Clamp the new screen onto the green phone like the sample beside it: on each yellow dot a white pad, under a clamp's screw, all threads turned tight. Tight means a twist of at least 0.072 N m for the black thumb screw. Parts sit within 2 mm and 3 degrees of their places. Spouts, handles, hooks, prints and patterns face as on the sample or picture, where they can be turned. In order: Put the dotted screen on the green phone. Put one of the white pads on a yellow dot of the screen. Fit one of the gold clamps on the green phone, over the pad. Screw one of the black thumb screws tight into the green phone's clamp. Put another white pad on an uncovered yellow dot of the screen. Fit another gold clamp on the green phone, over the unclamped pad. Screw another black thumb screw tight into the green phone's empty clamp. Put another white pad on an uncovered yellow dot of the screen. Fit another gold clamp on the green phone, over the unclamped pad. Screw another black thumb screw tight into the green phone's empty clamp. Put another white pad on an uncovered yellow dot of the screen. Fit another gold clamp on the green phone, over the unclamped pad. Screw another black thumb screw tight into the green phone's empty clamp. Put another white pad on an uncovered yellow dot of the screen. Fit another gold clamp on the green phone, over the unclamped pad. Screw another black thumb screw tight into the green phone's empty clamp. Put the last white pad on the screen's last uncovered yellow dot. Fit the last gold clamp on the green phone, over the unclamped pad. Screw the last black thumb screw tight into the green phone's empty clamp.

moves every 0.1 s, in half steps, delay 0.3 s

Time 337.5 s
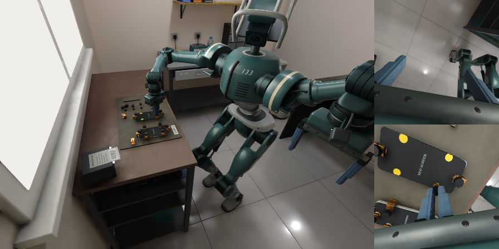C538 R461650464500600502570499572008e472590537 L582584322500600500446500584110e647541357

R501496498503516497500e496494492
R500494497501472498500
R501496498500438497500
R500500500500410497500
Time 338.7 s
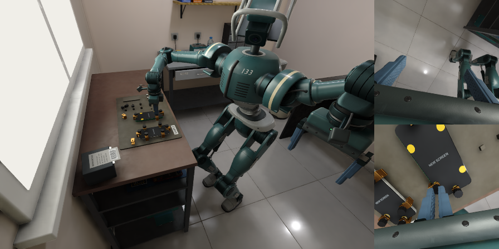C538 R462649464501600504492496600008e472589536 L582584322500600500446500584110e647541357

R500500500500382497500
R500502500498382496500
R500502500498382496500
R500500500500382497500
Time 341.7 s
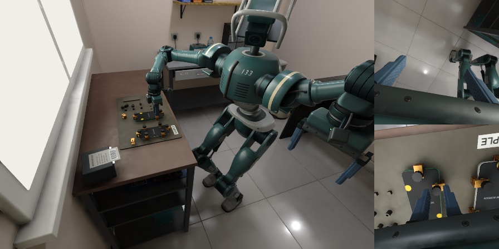C538 R462651464500600502544502410025e472587537 L582584322500600500446500584110e647541357

hold
R500500500500500500483
hold
hold
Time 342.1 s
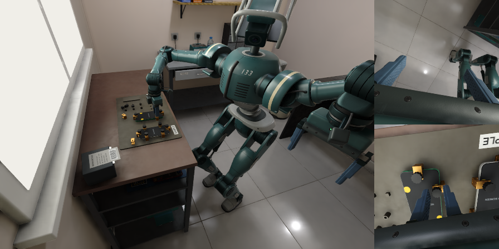C538 R462652464500600501544501410025e472588537 L582584322500600500446500584110e647541357

hold
hold
hold
R500500500500506500500
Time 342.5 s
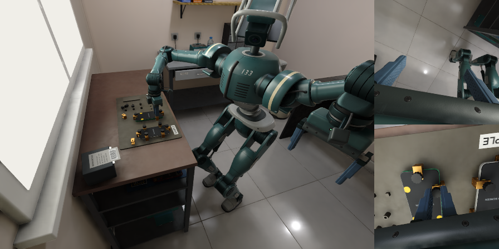C538 R462652464500600501544501410016e472588537 L582584322500600500446500584110e647541357

R500500500500510500500
R500500500500508500500
R500500500500504500510
R500500500500500500508
R500500500500500500500
hold
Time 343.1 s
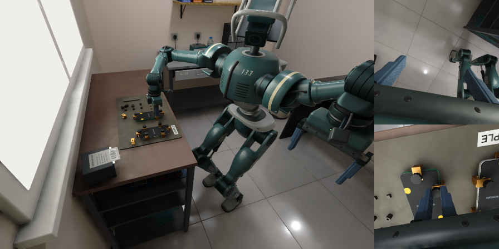C538 R462652464500600501539501408016e472588537 L582584322500600500446500584110e647541357

hold
R500496500
R501492498
R501488498503500500500
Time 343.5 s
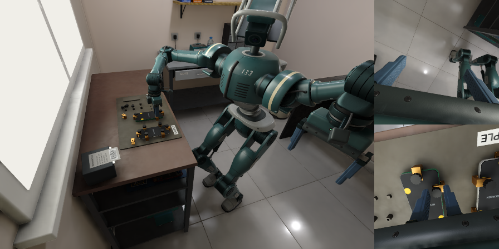C538 R462652464500600501539501408026e472588537 L582584322500600500446500584110e647541357

R500488500
R498492499503500500500
R500496500503500500486
R500498500
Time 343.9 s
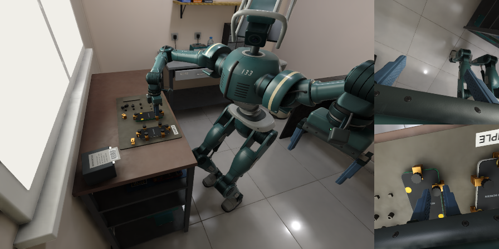C538 R462650464500600502539502408024e472587537 L582584322500600500446500584110e647541357

R500500500501500498500
hold
hold
hold
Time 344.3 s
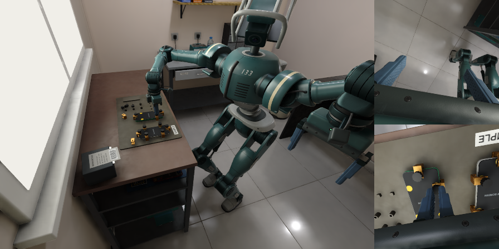C538 R462649464500600504539503408010e472587536 L582584322500600500446500584110e647541357

R500500500500478500500
R500500500501454498500
R500500500500434497500
R500500500500424497500e500492503
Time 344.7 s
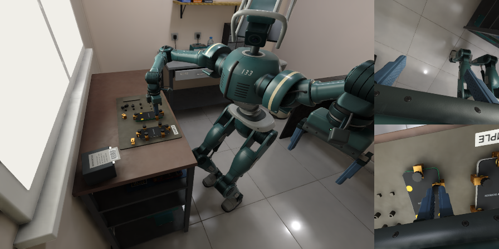C538 R462649464501600504540503408010e472587536 L582584322500600500446500584110e647541357

R500500500500428497500
R500502500498442499500
R502514504500468500500
R502524507500488500500
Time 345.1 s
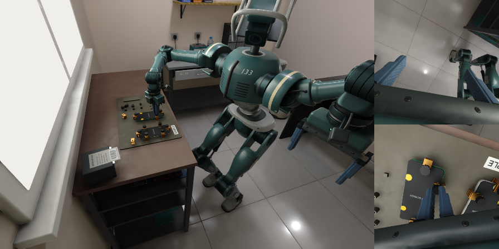C538 R462649464501600504579502438010e471586536 L582584322500600500446500584110e647541357

R502528507
R504536508501506498500
R502538510504534498500
R502538510504566498500
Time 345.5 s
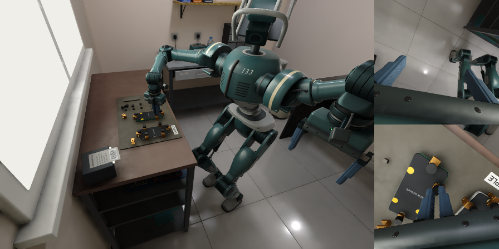C538 R462650464500600503590501456010e472586536 L582584322500600500446500584110e647541357

R502538510504596498500
R504538508503616500500
R504538508504624501500e500510500
R504538508504624501500e498506496
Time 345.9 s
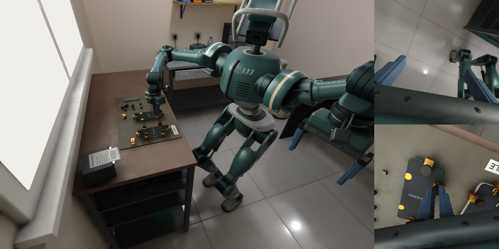C538 R462650464500600503572502430010e472587536 L583584322500600500446499584110e647541357

R502538510504626498500
R502538510504626498500
R504538508504626501500
R504538508504626501500
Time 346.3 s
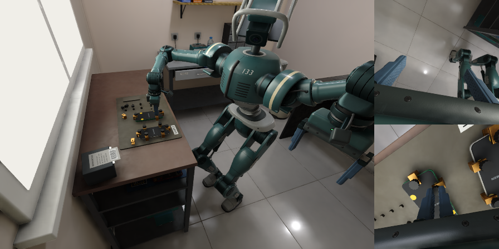C538 R462650464499600503493503400010e472587536 L583584322500600500446499584110e647541357

R502538510503626500500
R502538510503626500500
R502538510506626499500e500508497
R502538510506626499500
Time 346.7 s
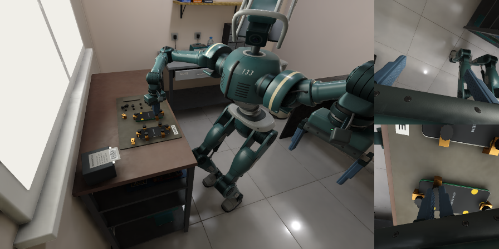C538 R462650464500600503417501444010e472588536 L583584322500600500446500584110e647541357

R502538510504628501500
R502538510504628501500
R502538510503624500500
R502538510503626500500
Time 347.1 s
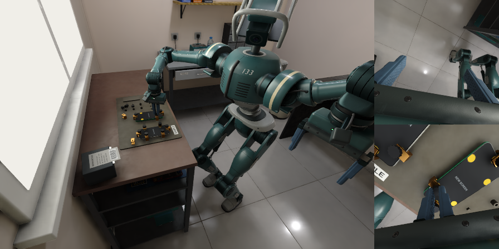C538 R462650464500600503404499530010e472589536 L583584322500600500446499584110e647541357

R502538510506626499500
R502538510506626499500e500510497
R502538510504626498500
R502538510503626500500
